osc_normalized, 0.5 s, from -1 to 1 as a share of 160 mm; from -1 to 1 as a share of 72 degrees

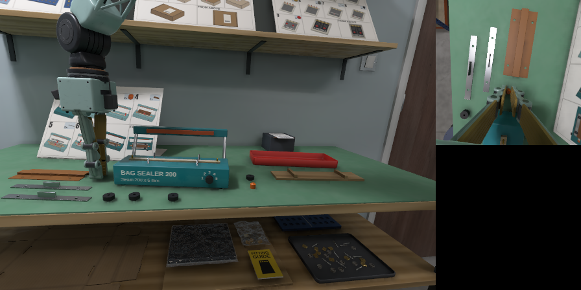R 793 -477 29, 0 0 -100, -13 -99 0, 14. Base. Camera 540 101 237, -14 -96 -23, -99 13 4

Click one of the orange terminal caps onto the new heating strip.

[-0.245, 0.026, 0.449, 0.000, 0.000, 0.000, 0.91, 0.000, 0.000, 0.000]
